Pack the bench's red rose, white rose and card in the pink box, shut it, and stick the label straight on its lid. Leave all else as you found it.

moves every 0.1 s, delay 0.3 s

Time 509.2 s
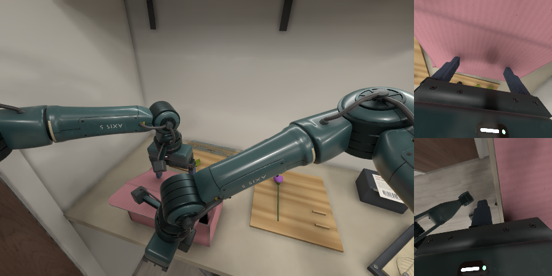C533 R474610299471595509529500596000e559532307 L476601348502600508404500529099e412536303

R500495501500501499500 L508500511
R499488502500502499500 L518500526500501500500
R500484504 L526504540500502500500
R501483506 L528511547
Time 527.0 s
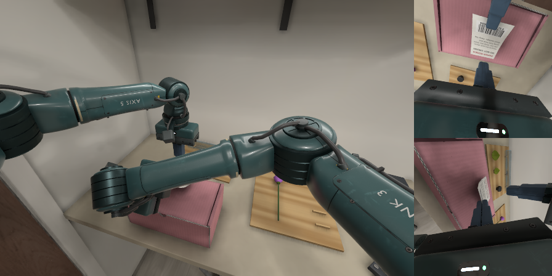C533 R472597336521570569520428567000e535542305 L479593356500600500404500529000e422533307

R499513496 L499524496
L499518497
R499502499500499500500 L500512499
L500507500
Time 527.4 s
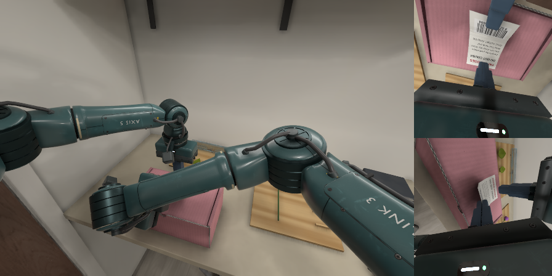C533 R472603333521570569520428567000e533546304 L478604353500600500404500529000e420539306

R500501500500500500512 L500506501
L500507500
hold
R500500501
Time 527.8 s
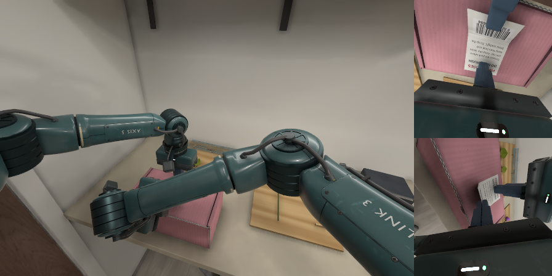C533 R471605332521569569520428566000e532547304 L477610353500600500404500529000e420541307

R500500500
R500497495498500501500
R501494489496500501500
R506491483494500502500
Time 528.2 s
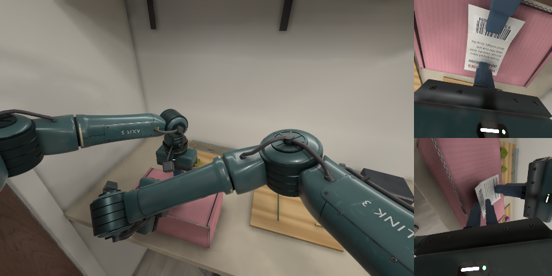C533 R471605332521569569520428566012e532547304 L477611353500600501404500529000e420541307

R514490479492500502528 L500506500
R531488479490500503500e534488509 L500501499
R546487481488500503500e550481509 L499496496e500498501
R553485484487500504500e561483507 L495496483e487493495
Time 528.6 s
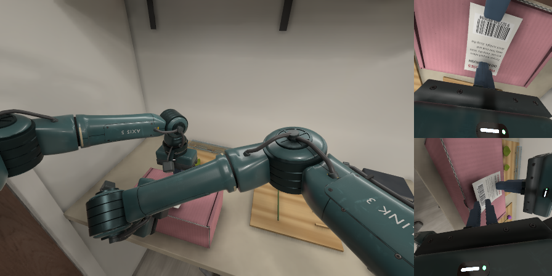C533 R472603328520573565521432570012e534546305 L477611353500600501404500529000e420541307

R554484485485501504500 L491497471e478493492
R554484487485501504500 L493503477e484497494
R555484489484501505500 L497509490e493502497
R555484490484500505500 L500508499
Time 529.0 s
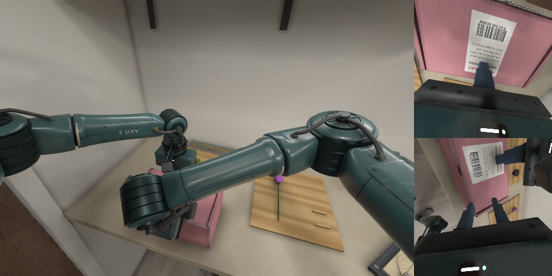C533 R489597319515584553524445580040e553540308 L476610349500600500404500529000e417540305

R550485491485500504500 L500506500
R532491494490500502500
R512497498 L500505500
L500501499
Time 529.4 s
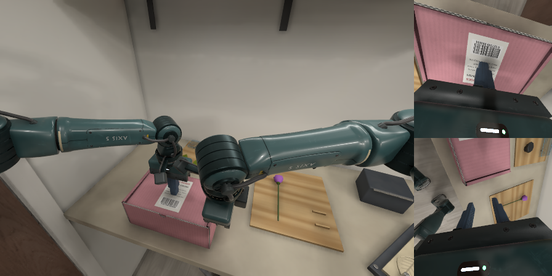C533 R512590315509594533527466590040e582539304 L475611343500600501404500529000e413540304

L499496495
L495495482
L491497473
R500500500 L492504478
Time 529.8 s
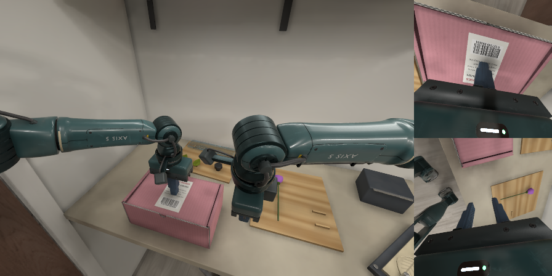C533 R520588313508597525527474593040e592539300 L475611343500600501404500529000e413539304

L497509490
L500508498
L500505500
L500506500
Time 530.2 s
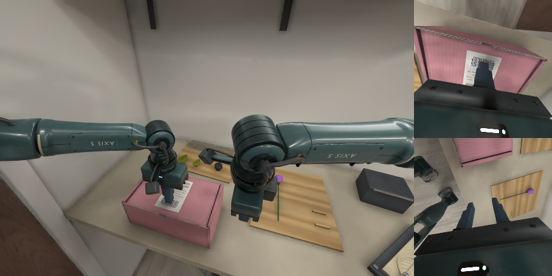C533 R520588313508597525527474593040e592538300 L472610335500600500404500529000e407538301

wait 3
R500500501
R500500502
hold
hold
